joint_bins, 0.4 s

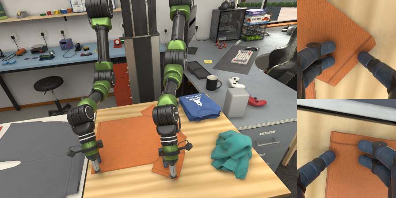R joints 11 21 79 17 -65 152, 649 -307 18, -3 -1 -100, -97 -25 3, 30, tips 0 -24 145, 12 24 147, -12 24 147. L joints -22 45 39 -17 -49 -151, 728 -16 19, -3 0 -100, 100 -1 -3, 30, tips 0 24 145, 12 -23 147, -12 -23 147. Torso joints 616. Base. Camera 1134 -121 632, -83 9 -55, 16 99 -7

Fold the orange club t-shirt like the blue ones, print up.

129 125 133 128 126 128 33 128 133 128 128 123 128 128 123 128 128 122 141 129 122 126 30 128 123 128 128 133 128 128 133 128 128 128 128 128
